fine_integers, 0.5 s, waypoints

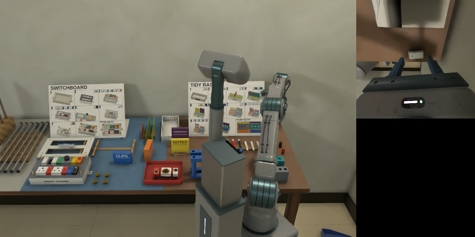R 547 470 68, 1 0 -100, 37 93 0, 63. Base. Camera -649 -691 1064, 37 76 -54, 89 -46 -2
54660,46967,6850,5979,30764,23,6255,0,0,0

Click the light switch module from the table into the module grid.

54764,47151,3807,6056,30761,-49,6255,1,0,-1
